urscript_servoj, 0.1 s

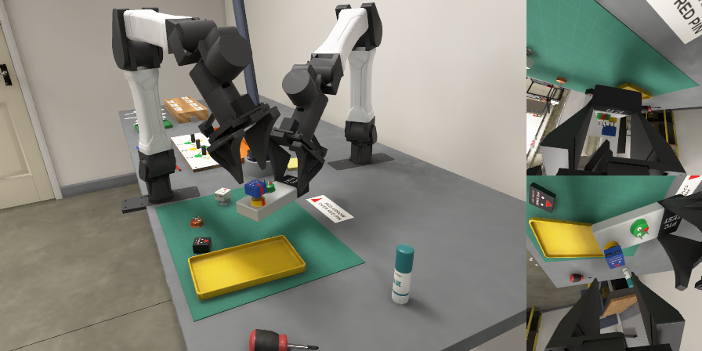R joints 23 0 97 52 80 1, 381 -134 166, 40 36 -84, -45 88 16, 55. L joints 51 5 114 20 83 -8, 313 -31 89, 33 -58 -75, 87 49 0, 59. Camera 984 -286 421, -88 26 -39, 30 95 -6
servoj([0.3939, 0.0082, 1.6878, 0.9023, 1.3942, 0.0122]) # right
rq_move(70) # right
servoj([0.8856, 0.0904, 1.9814, 0.3473, 1.4552, -0.1347]) # left
rq_move(53) # left

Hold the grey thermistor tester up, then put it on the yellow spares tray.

servoj([0.3165, -0.0057, 1.6871, 0.9262, 1.2864, 0.0211]) # right
rq_move(49) # right
servoj([0.8613, 0.0904, 1.9851, 0.3405, 1.4191, -0.1657]) # left
rq_move(87) # left
